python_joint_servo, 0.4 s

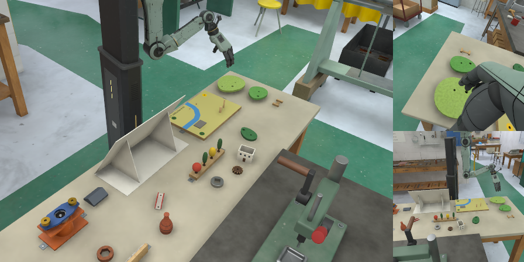R joints 9 -5 123 -23 -96 74, 496 -121 161, 26 20 -94, 14 -98 -17, 115, tips 19 -13 148, 27 125 149, 5 126 150, -16 126 145. Torso joints 808. Base. Camera -926 -1464 1121, 54 57 -62, 77 -64 8
arm.servo_j([0.149, -0.079, 2.147, -0.393, -1.669, 1.283])
arm.gripper.move(0.115)
arm.move_thumb(0.019, -0.013, 0.148)
arm.move_index(0.027, 0.125, 0.149)
arm.move_middle(0.005, 0.126, 0.150)
arm.move_ring(-0.016, 0.126, 0.145)
torso.move(0.808)
base.move(0.000, 0.000, 0.000)

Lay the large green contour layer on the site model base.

arm.servo_j([0.242, -0.057, 1.932, -0.501, -1.517, 1.057])
